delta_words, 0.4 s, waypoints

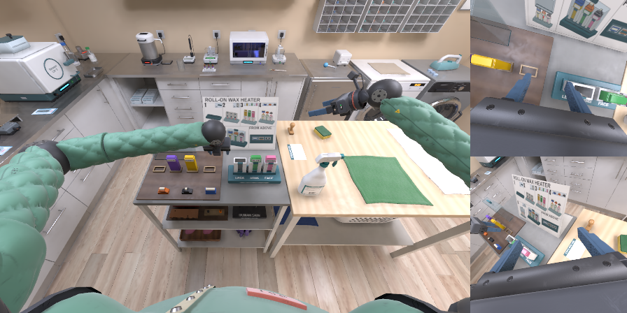R 344 410 633, -58 60 55, 72 6 69, 110. L -75 600 568, 1 92 40, 100 0 0, 67. Base. Camera 1672, 0 74 67, 100 0 0

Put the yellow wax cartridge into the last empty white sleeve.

R left 1 L left 153 down 28 away 11 tipnear 1 B500500500
